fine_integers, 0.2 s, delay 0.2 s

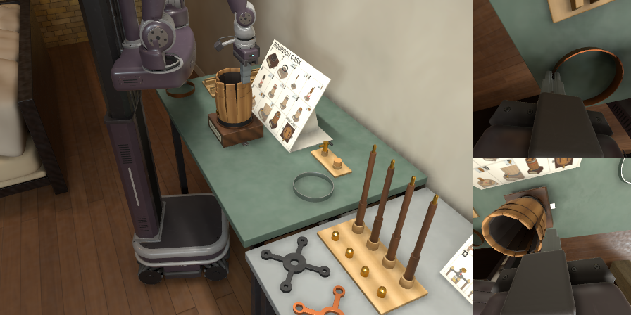R 326 -148 1056, -1 4 -100, 35 -93 -4, 0. L 51 395 801, 0 -1 -100, -17 -98 1, 3. Base. Camera 264 -1421 1684, 1 80 -60, 100 -4 -4
32602,-14760,105646,-30472,-5580,43,0,5124,39479,80121,31234,-2714,61,309,0,0,0

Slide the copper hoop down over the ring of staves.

32617,-14743,105645,-30462,-5578,49,0,5989,39692,86393,31221,-2417,21,6,12,8,1
